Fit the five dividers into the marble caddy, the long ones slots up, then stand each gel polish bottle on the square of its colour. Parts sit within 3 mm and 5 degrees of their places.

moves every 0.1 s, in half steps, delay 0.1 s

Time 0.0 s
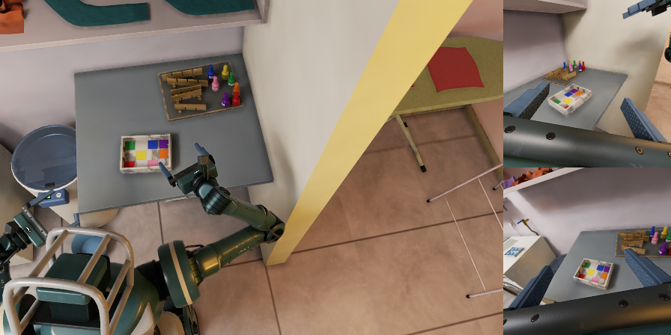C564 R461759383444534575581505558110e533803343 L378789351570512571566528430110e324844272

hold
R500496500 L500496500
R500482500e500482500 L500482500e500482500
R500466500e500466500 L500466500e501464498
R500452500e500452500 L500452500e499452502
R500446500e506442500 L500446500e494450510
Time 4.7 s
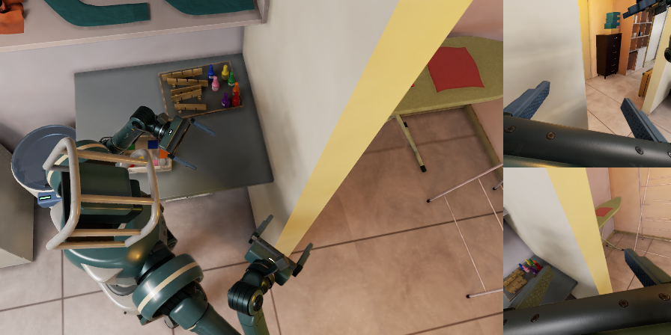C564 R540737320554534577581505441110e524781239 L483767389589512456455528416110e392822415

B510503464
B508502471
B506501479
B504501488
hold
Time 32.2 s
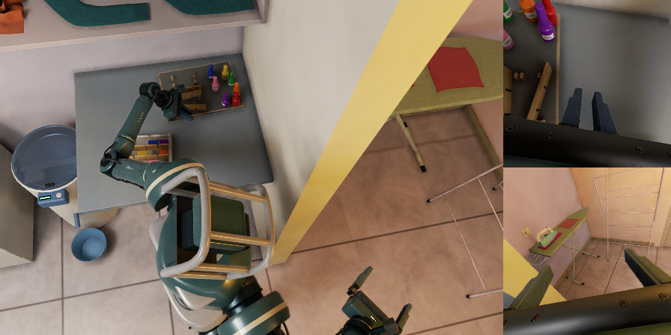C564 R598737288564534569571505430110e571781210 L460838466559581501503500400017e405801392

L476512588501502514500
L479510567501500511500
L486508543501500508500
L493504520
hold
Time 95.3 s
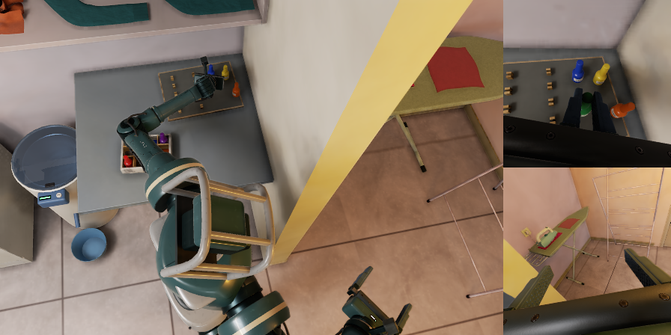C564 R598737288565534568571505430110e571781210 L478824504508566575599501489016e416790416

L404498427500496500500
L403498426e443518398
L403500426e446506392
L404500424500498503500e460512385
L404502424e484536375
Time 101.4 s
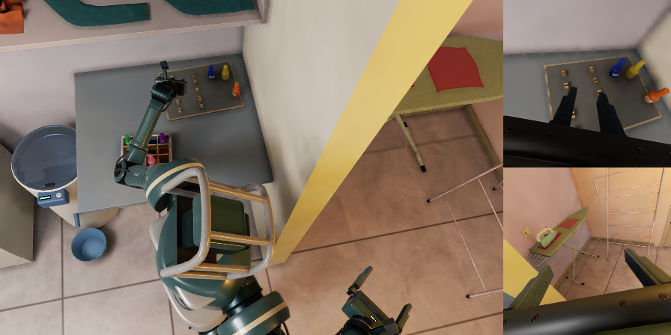C564 R598737288564534568571505430110e571781210 L449816496511565576599502484032e414812390

L575498581501506498500
L574500583
L575506581501506498500
L572518579
L563538568501506498500
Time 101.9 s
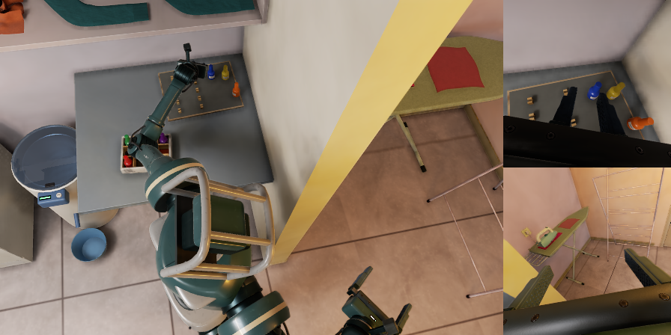C564 R598737288565534568571505430110e571781210 L468817517514564576598503479032e424804411

L546548551
L527550527
L513536509
hold
hold
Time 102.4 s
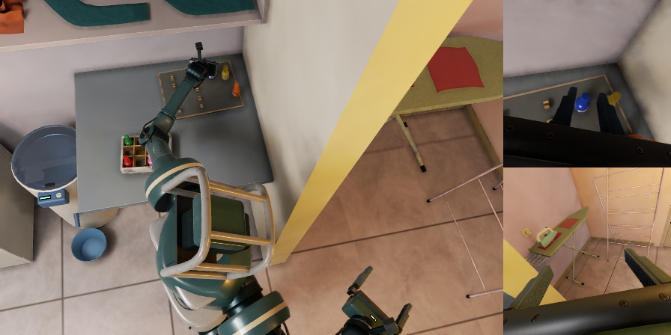C564 R598737288564534568571505430110e571781210 L476826526516564576597502477032e433802419

hold
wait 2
L502512504
L504526511
L505540515500502500500
L505544518
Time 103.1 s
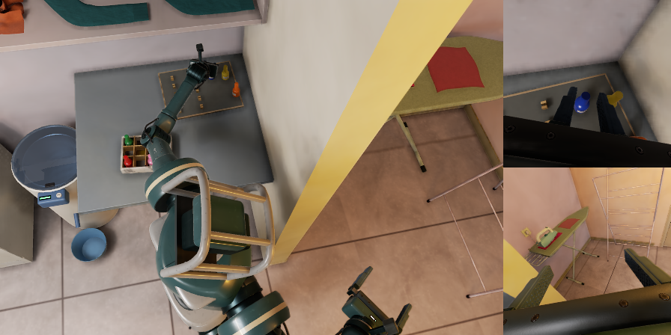C564 R598737288565534568571505430110e571781210 L476830527516564575597502477032e434803419

L504540517
L505530512
L502518507
hold
hold
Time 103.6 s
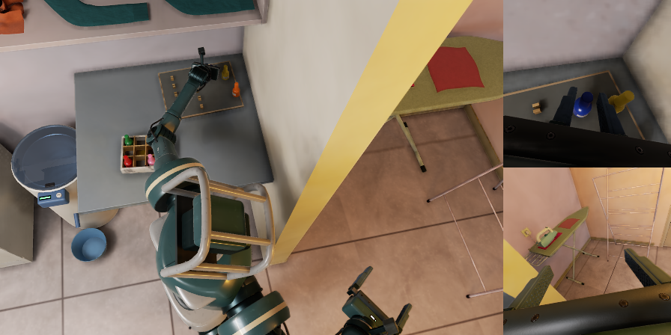C564 R598737288565534568571505430110e571781210 L477838531517563575597502476032e439803420

hold
hold
L500500500500500500480
hold
hold
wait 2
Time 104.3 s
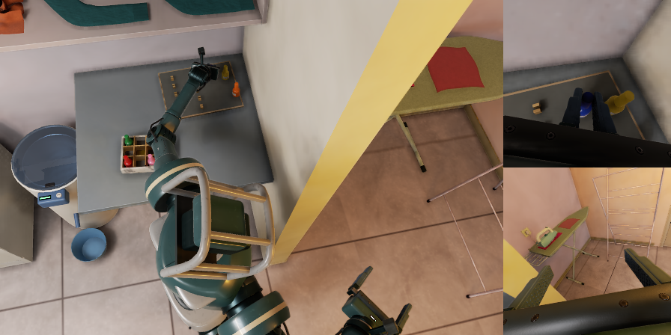C564 R598737288565534568571505430110e571781210 L477838531517563575597502476017e439803420

hold
L500496500500500500494
L500482500
L500464497
L490448484500502500500e477496493
L478444467500504500500
L462454440500508500500
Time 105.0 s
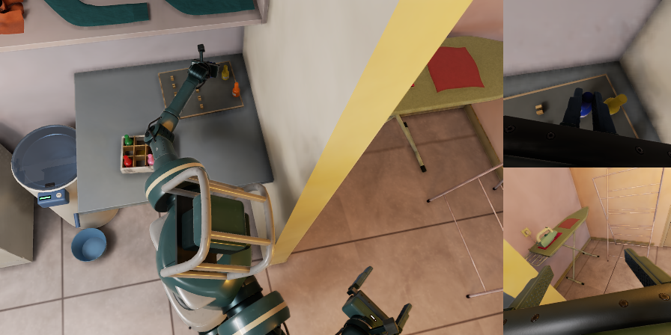C564 R599737288565534568571505430110e571781210 L477832529517563575597502476016e437802420

L449466418500510500500
L443480405500510500500
L440486402500510500500
L437492402499512502500
L437494402499512502500
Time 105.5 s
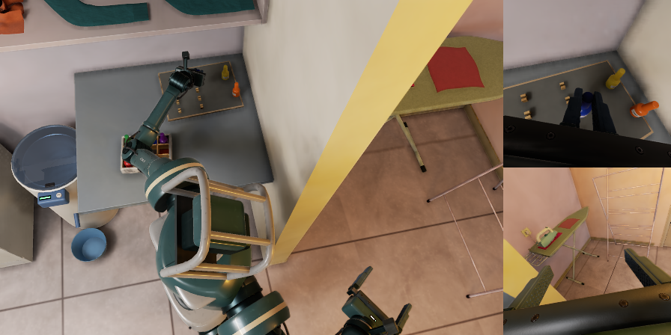C564 R598737288564534568571505430110e571781210 L464823509523563574595502468016e418806404

L440498402500512500500
L440502402500510500500
L438502401498510499500
L440502402498512499500
L439504399500512500500
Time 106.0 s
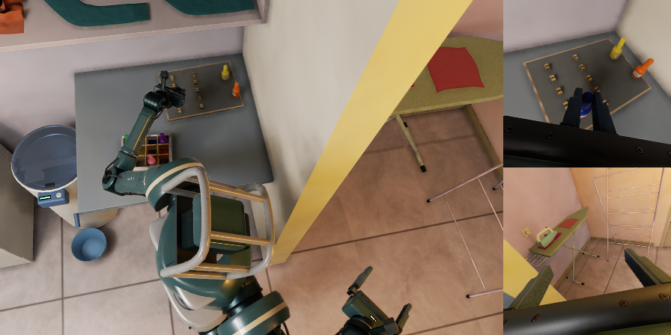C564 R598737288565534568571505430110e571781210 L448822484530564571591502459016e405808378

L439504399500512500500
L438504398500512500500e502500388
L438506401500512500500e520506392
L441510403498510499500e535514403
L446512410498510499500e532504414
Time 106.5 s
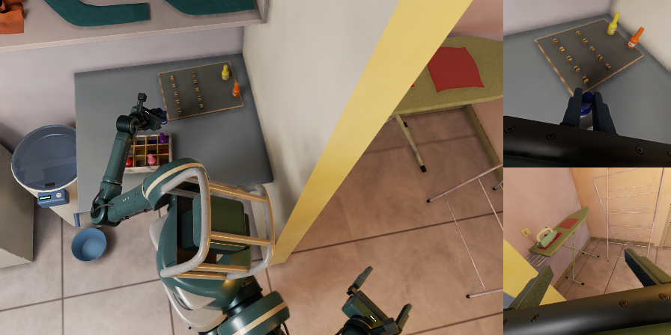C564 R598737288565534568571505430110e571781210 L433823458537565567587502450016e403807349

L461516432500508500500
L473516455500506500500
L487512478
hold
hold
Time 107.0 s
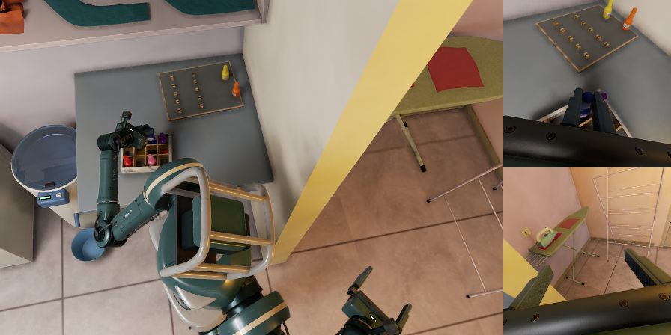C564 R598737288565534568571505430110e571781210 L423826443541565564583502445016e408806335

hold
L500514500
L500530500
L500546500
L500554500
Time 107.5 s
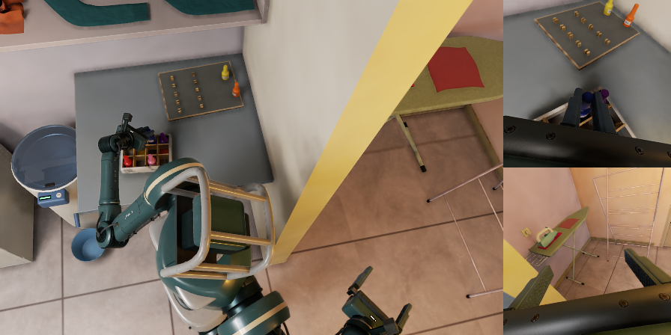C564 R598737288564534568571505430110e571781210 L423830443541565564583501445016e409807334

L500546500
L500532500
L500516500
hold
hold
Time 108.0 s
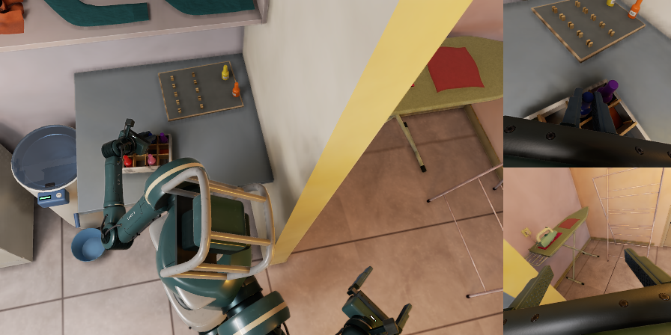C564 R598737288564534568571505430110e571781210 L423838443541565564583502445016e412810334

L500502500498500499500
hold
hold
L501502498500500500516
hold
hold
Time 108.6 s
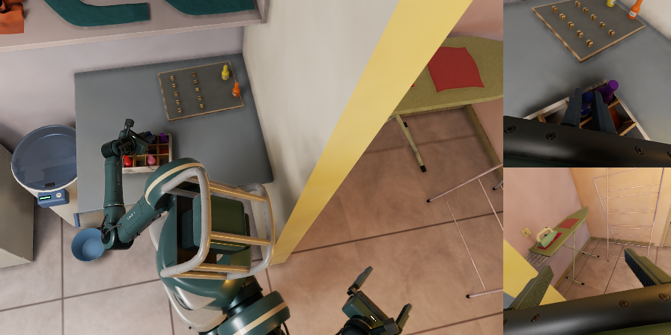C564 R598737288564534568571505430110e571781210 L423838443541564564583501445017e412810334

hold
L500496500
L500484500
L503468503
L518454516
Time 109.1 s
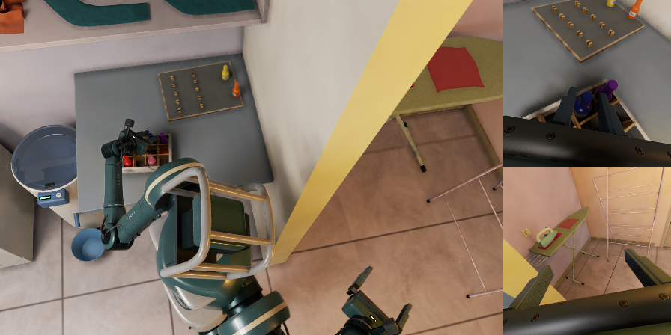C564 R598737288565534568571505430110e571781210 L423837443542565564583501445032e412810334

L539448531500502500500
L562456551500504500500e481510558
L576470561e490520576
L587480568500504500500e496522587
L587486568e500518591
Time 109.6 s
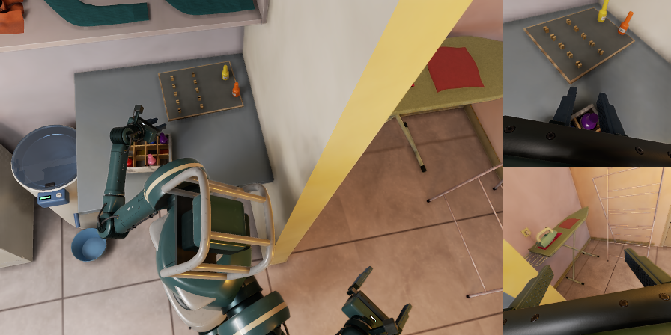C564 R598737288565534568571505430110e571781210 L435827452543564563582501443032e408811345

L588490569500504500500e508518594
L585494569500504500500e515516595
L585496569500504500500e521514595
L587498568500504500500e526510595
L588500566500504500500e532506591
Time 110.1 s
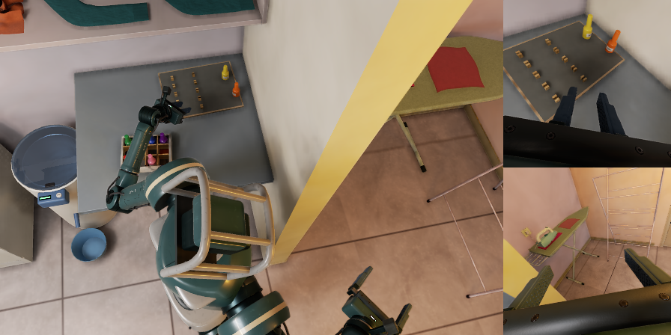C564 R598737288565534568571505430110e571781210 L458824470545564562580501441032e410815369

L587500568502504501500e537502591
L585500567502504501500
L587500568500504500500
L587502568500504500500
L587502568
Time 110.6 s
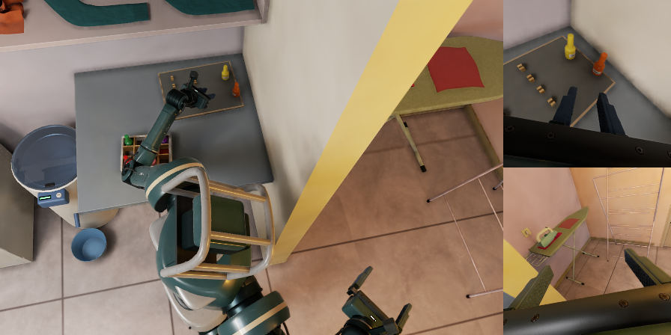C564 R598737288564534568571505430110e571781210 L480824487547564561578502438032e420815393

L584506565500504500500
L578508560
L560512544
L539514529501502498500e538500523
L518510513
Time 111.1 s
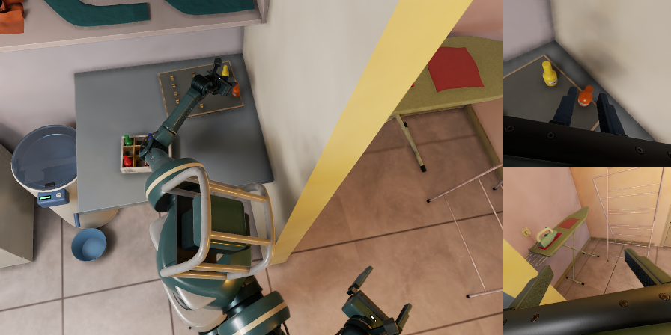C564 R598737288565534568571505430110e571781210 L500826503548565560577503436032e433810411

hold
hold
hold
L501502498
L501504498
L505512504
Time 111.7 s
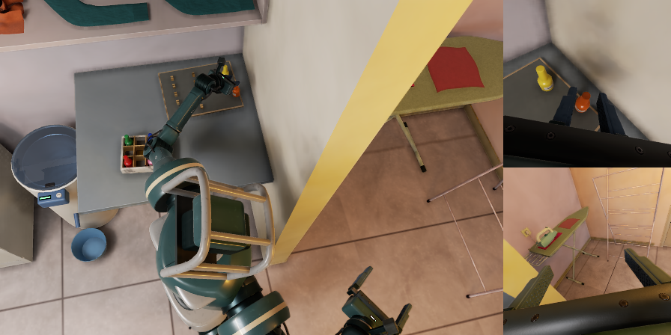C564 R598737288565534568571505430110e571781210 L503827505548564560576503435032e436811412

L509524508
L514536512498502499500
L514544512
L512540511
L508532509
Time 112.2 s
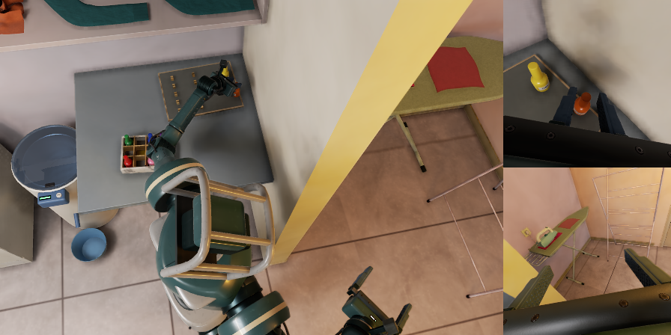C564 R598737288565534568571505430110e571781210 L505833506549564559576502434032e439812412

L505516507
hold
hold
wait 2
L500500500500500500480
hold
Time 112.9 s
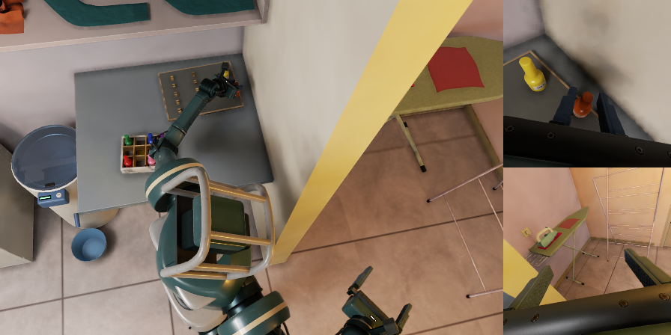C564 R598737288565534568571505430110e571781210 L506838508549564559575502434032e441812412

hold
hold
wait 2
L500498500500500500494
L500482500
L497464497
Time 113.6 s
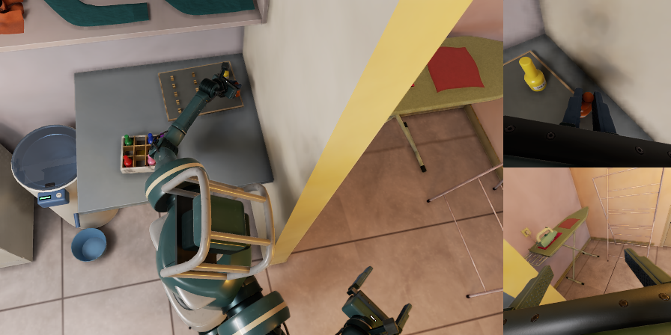C564 R598737288565534568571505430110e571781210 L506838508549564559575502434016e441812412

L486448488
L473444471
L453454448e450506467
L434466429e438516443
L424480417500498500500
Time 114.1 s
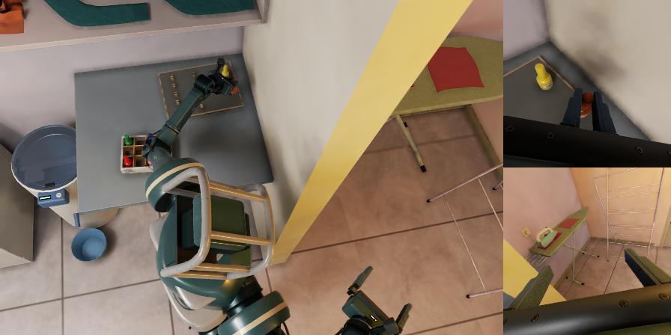C564 R598737288565534568571505430110e571781210 L502828504549564559576502435016e433811410

L422486416
L421494415
L422496416
L422498416499498502500
L421500415
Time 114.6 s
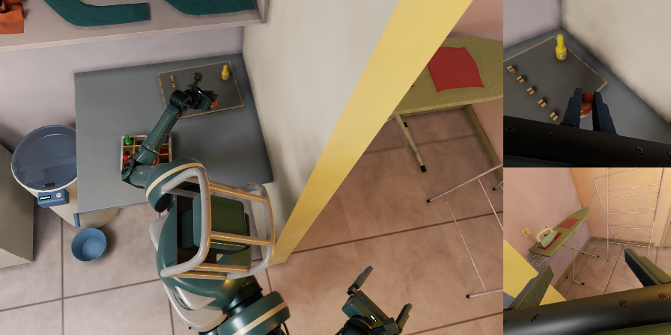C564 R598737288565534568571505430110e571781210 L481823481549564559576502435016e417815389

L421502415
L421502415
L421502415
L421504415500498500500
L421504415
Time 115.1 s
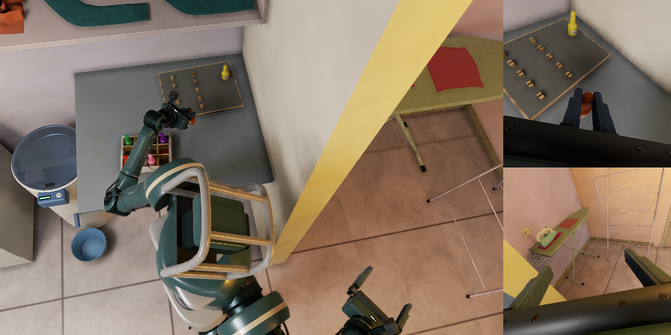C564 R598737288565534568571505430110e571781210 L462823461548565559577502436016e408814361

L423506414
L424508417e522480389
L428510421501498498500e540492402
L448514441e536496431
L465516461e523494456
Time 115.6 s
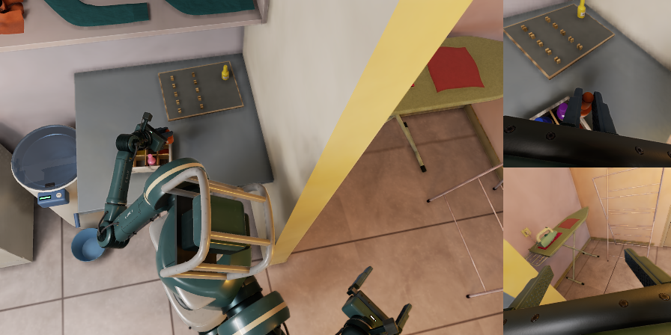C564 R598737288565534568571505430110e571781210 L441824438547565560578502437016e411808332

L483510483
hold
hold
L500500500
L500504500
L500514500
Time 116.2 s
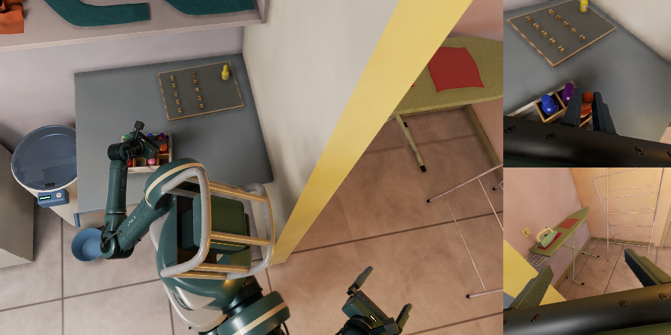C564 R598737288565534568571505430110e571781210 L436826432547565560578502437016e414807326

L500530500498500499500
L500544500e510504495
L499552502e498494493
L500546500e497492495
L500532500
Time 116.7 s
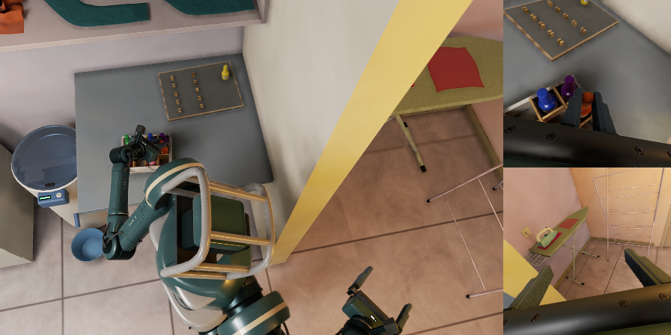C564 R598737288564534568571505430110e571781210 L436834433547565560578501437016e415808325

L500514500
hold
hold
L498504499499500502516
hold
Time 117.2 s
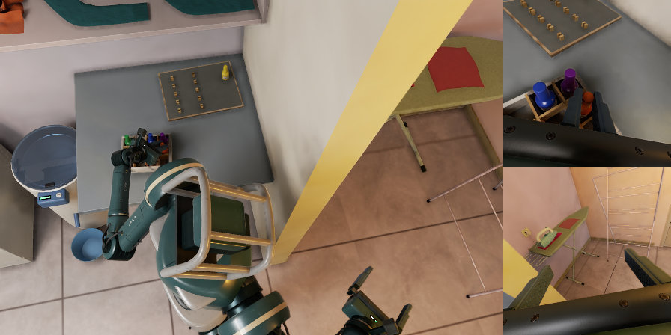C564 R598737288565534568571505430110e571781210 L436838433547564560578501437016e415808325

hold
hold
L501496498
L502482501
L502468504
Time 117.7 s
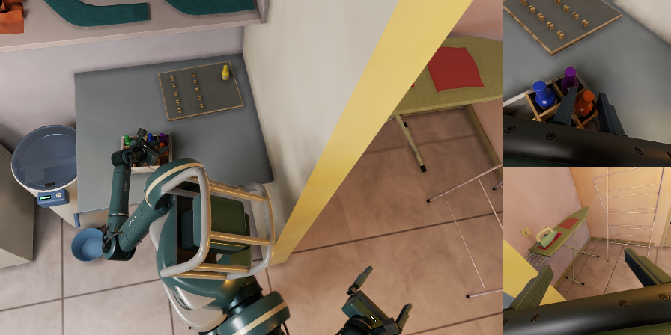C564 R598737288564534568571505430110e571781210 L436839432547565560578501437032e415808325

L511456520
L524450542
L540458567500498500500
L550468583
L553480591499498502500e482528615
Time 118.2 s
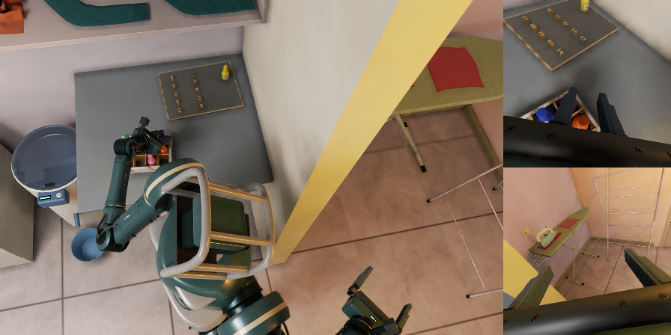C564 R598737288565534568571505430110e571781210 L440828440547565560578501438032e409807334

L550486594499498502500e492526618
L553490594499496502500e502520616
L553492594e508514616
L553494594499498502500e515508614
L553498594499498502500
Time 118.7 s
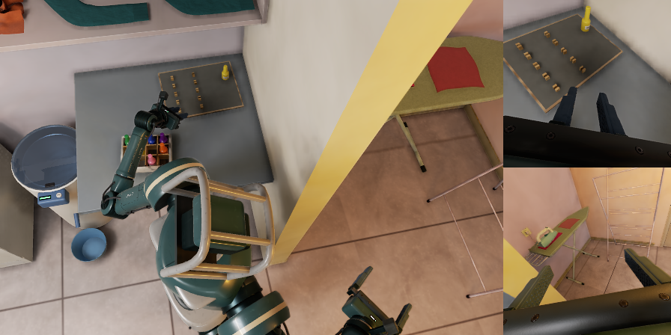C564 R598737288565534568571505430110e571781210 L454825464545566560580501439032e407813364

L554498593499498502500
L554500593499496502500
L552500593
L553500594499498502500
L553502594499498502500
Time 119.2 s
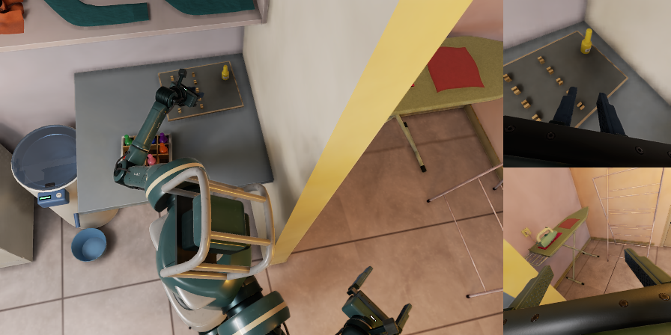C564 R598737288565534568571505430110e571781210 L468824489542568560581502441032e414811391

L554502593499498502500
L554504590499498502500
L554504593e562466581
L553508589500498500500e570468572
L549512580500498500500e572468563
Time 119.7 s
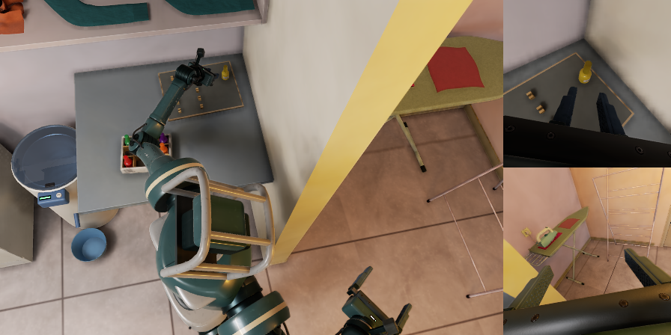C564 R598737288564534568571505430110e571781210 L481825511540569560582503442032e427803415

L538514560499498502500e561476545
L525514538
L514510517
L506506505
hold
